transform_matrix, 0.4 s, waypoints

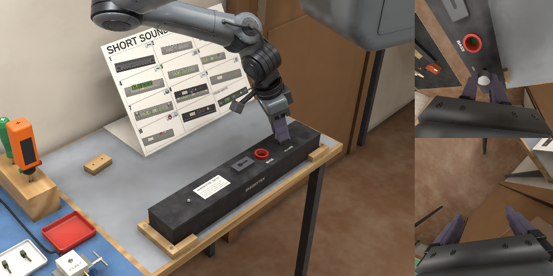R 580 -330 237, 0 0 -100, 36 93 0, 94. L 233 38 101, -6 -29 -95, 98 -19 0, 28. Base. Camera -632 662 835, 73 -36 -58, -44 -90 0
right matrix: -0.934 0.358 0.000 0.580 0.358 0.934 0.002 -0.330 0.001 0.002 -1.000 0.237; gripper: 0.094
left matrix: 0.184 0.981 -0.060 0.233 0.936 -0.194 -0.294 0.038 -0.300 -0.002 -0.954 0.101; gripper: 0.028
base: 0.000 0.000 0.000

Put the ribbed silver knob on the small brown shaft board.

right matrix: -0.934 0.358 0.000 0.581 0.358 0.934 0.002 -0.330 0.001 0.002 -1.000 0.237
left matrix: 0.184 0.981 -0.058 0.234 0.936 -0.193 -0.295 0.039 -0.300 0.000 -0.954 0.087; gripper: 0.001
